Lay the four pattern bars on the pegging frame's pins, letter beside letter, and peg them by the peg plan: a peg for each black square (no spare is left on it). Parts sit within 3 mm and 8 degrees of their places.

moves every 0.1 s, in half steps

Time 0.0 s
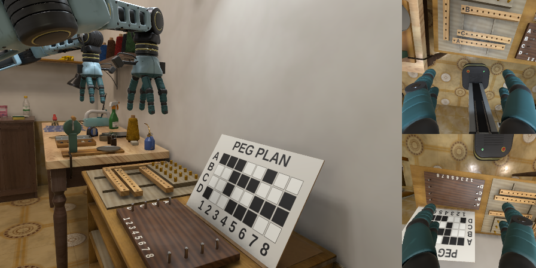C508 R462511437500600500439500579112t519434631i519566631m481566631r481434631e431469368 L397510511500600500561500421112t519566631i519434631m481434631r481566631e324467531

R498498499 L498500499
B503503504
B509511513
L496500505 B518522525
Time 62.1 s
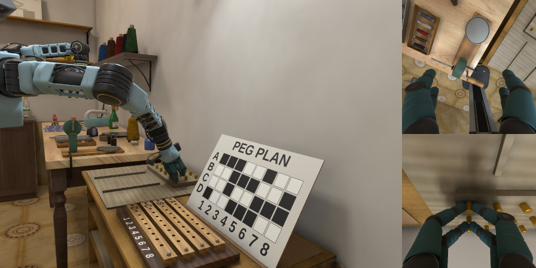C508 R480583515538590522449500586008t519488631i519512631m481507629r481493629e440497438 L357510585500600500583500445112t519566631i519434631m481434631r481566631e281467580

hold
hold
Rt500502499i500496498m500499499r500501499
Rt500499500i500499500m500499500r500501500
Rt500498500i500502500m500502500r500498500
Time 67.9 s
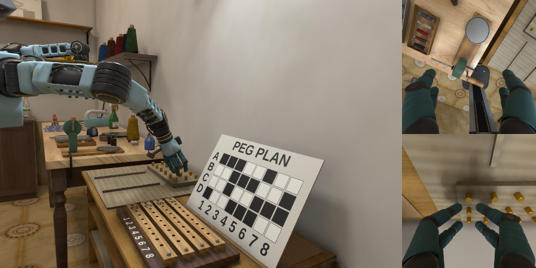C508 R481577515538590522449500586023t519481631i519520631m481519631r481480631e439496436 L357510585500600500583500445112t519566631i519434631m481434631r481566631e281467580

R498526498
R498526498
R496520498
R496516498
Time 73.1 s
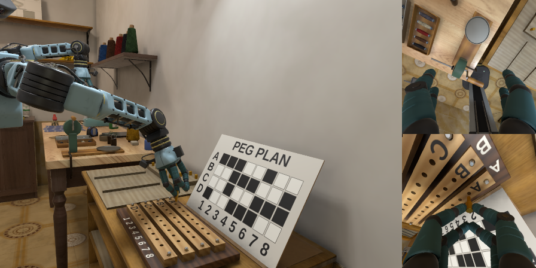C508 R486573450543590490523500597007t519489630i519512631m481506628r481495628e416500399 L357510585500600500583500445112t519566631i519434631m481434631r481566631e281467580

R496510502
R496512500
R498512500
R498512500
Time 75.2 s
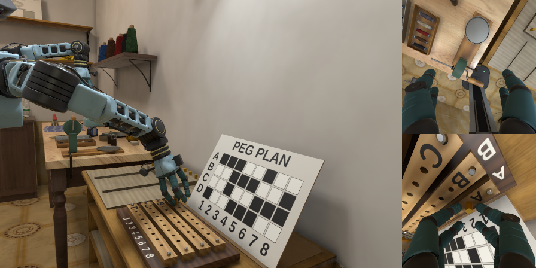C508 R486579450543590490523500597023t519480631i519520631m481519631r481481631e418500401 L357510585500600500583500445112t519566631i519434631m481434631r481566631e281467580

R496460504500498500500e490508492
R493442532500486500500
R487440564500474500500
R482454598500464500500
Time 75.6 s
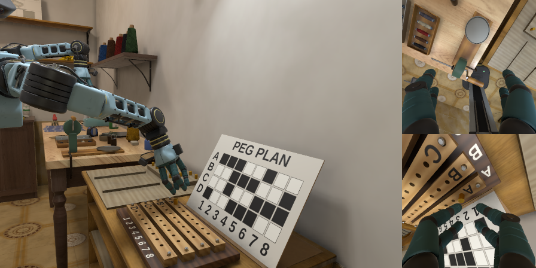C508 R485571456543590494514500599023t519480631i519520631m481519631r481481631e417501400 L356510585500600500583500445112t519566631i519434631m481434631r481566631e281467580

R480472618500460500500
R479486628500458500500
R477494633500458500500
R475496635502458500500
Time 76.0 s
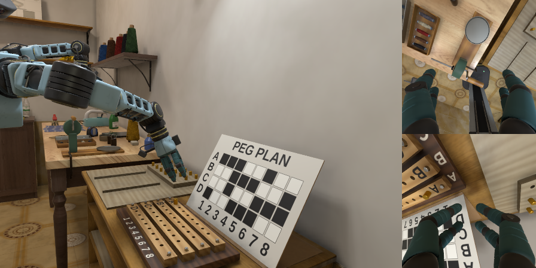C508 R482569478544590503491501600023t519480631i519520631m481519631r481481631e425499408 L357510585500600500583500445112t519566631i519434631m481434631r481566631e281467580

R475498635502458500500
R475498635502458500500
R477498635502458500500
R477498635502458500500
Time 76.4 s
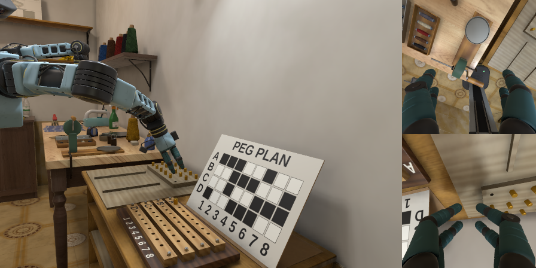C508 R478569501541590514467500595023t519480631i519520631m481519631r481481631e434497421 L357510585500600500583500445112t519566631i519434631m481434631r481566631e281467580

R477500633502458500500e540486597
R477506627500460500500e534488597
R478514612500462500500e528490593
R484524584502470500500
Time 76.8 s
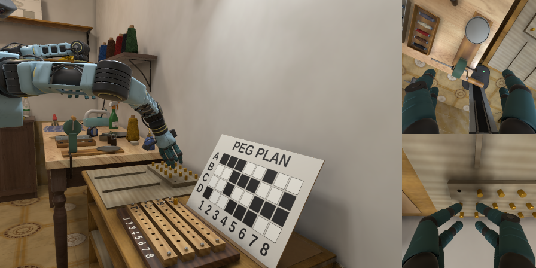C508 R475570522537590523447500585023t519480631i519520631m481519631r481481631e439495437 L357510585500600500583500445112t519566631i519434631m481434631r481566631e281467580

R489528554502478500500
R494526524
R496522508
hold
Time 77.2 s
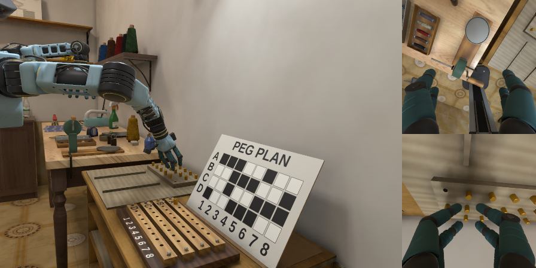C508 R474575527535590526441500581023t519480631i519520631m481519631r481481631e441495443 L357510585500600500583500445112t519566631i519434631m481434631r481566631e281467580

R498508500
hold
hold
R498498498
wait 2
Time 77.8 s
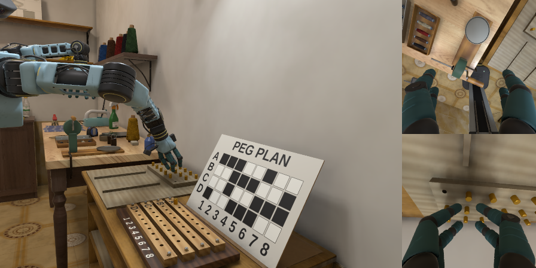C508 R474576527535590526441500581023t519480631i519520631m481519631r481481631e441496443 L357510585500600500583500445112t519566631i519434631m481434631r481566631e281467580

hold
R498510498
R498520496
R496528496
R496528498
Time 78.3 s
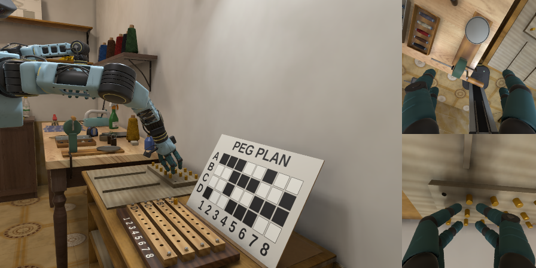C508 R474579526535590526441500581023t519480631i519520631m481519631r481481631e441497444 L357510585500600500583500445112t519566631i519434631m481434631r481566631e281467580

R496524498
R498516500
R498508500
hold
